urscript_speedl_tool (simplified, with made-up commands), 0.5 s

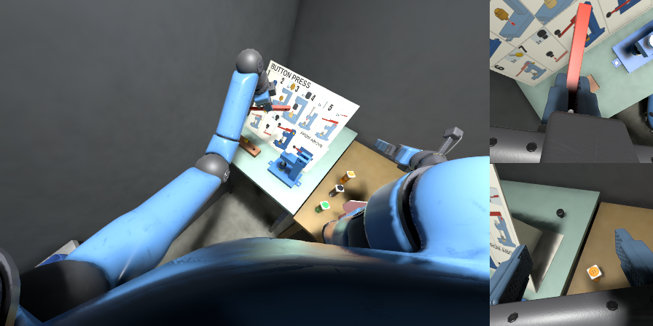R 516 467 339, 17 58 79, 96 8 -27, 94. L 97 460 540, 38 89 27, 2 28 -96, 13. Base. Camera 800, 0 86 51, 100 0 0

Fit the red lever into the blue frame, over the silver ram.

right: speedl(in_tool([0.000, 0.000, 0.000, 0.00, 0.00, 0.00]), a=5)
right: rq_move(0)
left: speedl(in_tool([0.000, 0.000, 0.000, 0.00, 0.00, 0.00]), a=5)
left: rq_move(255)
set_base([-0.002, 0.005, 0.031])
